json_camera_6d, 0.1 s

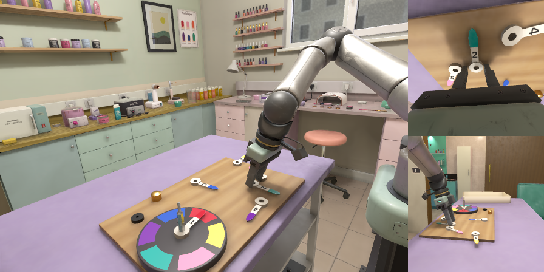R 144 123 638, -16 85 50, -70 26 -67, 36. Camera 351, -6 -95 -30
{"arm": {"position": [0.144, 0.123, 0.638], "rotation": [0.696, 0.455, -0.555, -0.700, 0.258, -0.666], "gripper": 0.036}}

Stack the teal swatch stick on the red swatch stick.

{"arm": {"position": [0.144, 0.128, 0.641], "rotation": [0.696, 0.456, -0.555, -0.700, 0.258, -0.666], "gripper": 0.036}}
